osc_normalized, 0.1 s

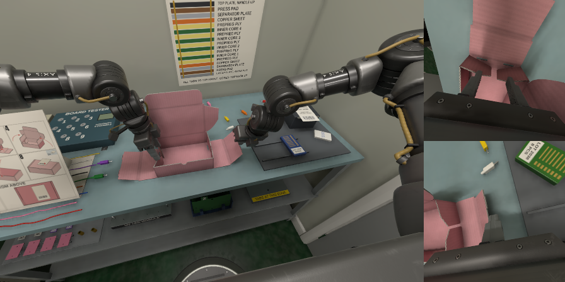R 546 -207 56, 42 13 -90, 2 -99 -14, 0. L 543 122 72, 1 -15 -99, 100 2 1, 53. Base. Head -10 47. Camera 126 -15 539, 67 -12 -73, -17 -98 0

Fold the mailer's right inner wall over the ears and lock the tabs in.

[0.002, 0.050, 0.063, -0.042, 0.003, -0.005, 1.00, 0.000, 0.000, 0.000, 0.000, 0.000, 0.000, 0.01, 0.000, 0.000, 0.000, 0.000, 0.000]
